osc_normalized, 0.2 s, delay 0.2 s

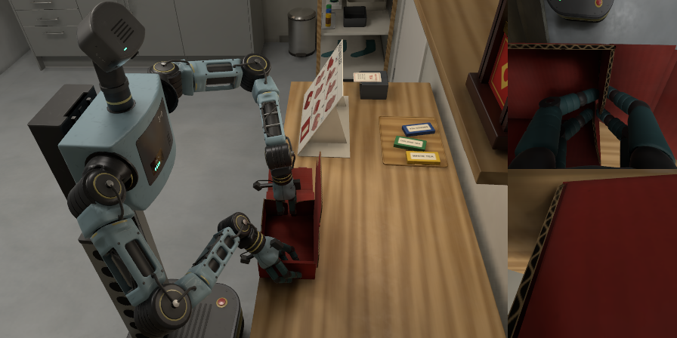R 470 -105 29, 68 0 -73, 0 100 -1, 17, tips 19 -22 131, 19 11 129, -19 9 131, -19 -21 131. L 437 103 47, 10 1 -99, -6 100 0, 2, tips 18 19 133, 19 1 121, -19 -5 128, -19 13 131. Base. Camera 549 -808 1033, -17 73 -66, 98 16 -8

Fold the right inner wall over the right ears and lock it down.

[0.000, 0.000, 0.000, 0.000, 0.000, 0.000, 0.74, 0.000, 0.000, 0.000, 0.000, -0.020, -0.003, 0.000, -0.008, -0.002, 0.000, 0.000, 0.000, -0.014, 0.191, 0.153, -0.194, 0.015, -0.006, 0.00, 0.001, 0.029, 0.001, 0.000, -0.075, 0.020, 0.000, -0.061, 0.004, 0.000, 0.044, 0.002, 0.000, 0.000, 0.000]
